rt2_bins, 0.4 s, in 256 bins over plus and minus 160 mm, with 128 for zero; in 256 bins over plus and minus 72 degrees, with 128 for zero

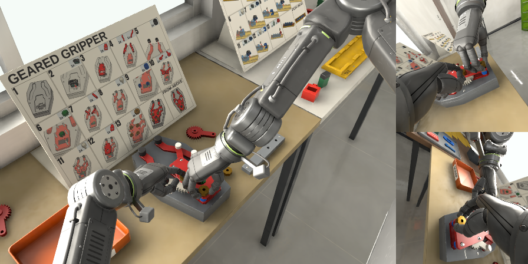R 434 -44 75, -2 -3 -100, 70 71 -4, 15, tips 13 27 104, 19 54 104, 5 55 105, -8 34 49, -18 33 45. L 495 2 66, -21 -26 -94, -20 95 -22, 0, tips 27 -65 79, 24 -92 102, 4 -33 53, -8 -32 49, -19 -32 46. Base. Camera 200 315 701, 40 -57 -72, -81 -59 1

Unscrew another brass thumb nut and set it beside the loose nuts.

0 130 128 128 128 127 170 254 128 128 128 128 127 128 127 125 127 129 129 127 128 129 127 128 128 128 128 128 128 255 128 128 128 128 128 128 128 128 128 128 128 128 128 128 128 128 128 128
